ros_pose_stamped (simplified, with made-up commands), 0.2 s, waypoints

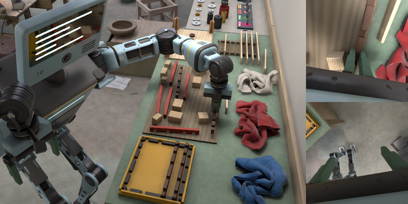R 414 -277 273, 0 0 -100, 0 -100 0, 110. L 574 455 52, 1 -1 -100, 91 41 1, 10. Base. Camera 999 -546 930, -47 62 -62, 80 60 -1
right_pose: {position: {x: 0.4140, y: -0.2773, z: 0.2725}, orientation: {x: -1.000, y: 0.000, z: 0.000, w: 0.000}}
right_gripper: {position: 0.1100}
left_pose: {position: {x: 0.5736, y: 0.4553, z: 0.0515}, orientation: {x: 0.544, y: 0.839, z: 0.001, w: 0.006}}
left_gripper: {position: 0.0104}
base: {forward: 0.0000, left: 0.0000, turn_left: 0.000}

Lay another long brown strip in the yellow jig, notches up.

right_pose: {position: {x: 0.4137, y: -0.2776, z: 0.2725}, orientation: {x: -1.000, y: 0.000, z: 0.000, w: 0.000}}
left_pose: {position: {x: 0.5709, y: 0.4422, z: 0.0865}, orientation: {x: 0.588, y: 0.809, z: 0.000, w: 0.006}}
left_gripper: {position: 0.0003}
base: {forward: -0.0001, left: 0.0001, turn_left: 0.000}
